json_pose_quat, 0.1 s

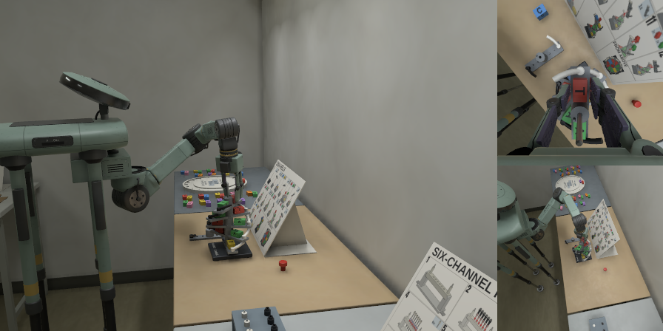R 554 -247 1059, 10 11 -99, 70 -71 -1, 35. Base. Camera 38 -1697 1478, 36 91 -20, 93 -38 -2
{"arm": {"position": [0.554, -0.247, 1.059], "rotation": [0.032, -0.923, -0.377, -0.068], "gripper": 0.035}, "base": [0.000, 0.000, 0.000]}

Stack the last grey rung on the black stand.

{"arm": {"position": [0.554, -0.242, 1.083], "rotation": [0.025, -0.927, -0.369, -0.061], "gripper": 0.046}}
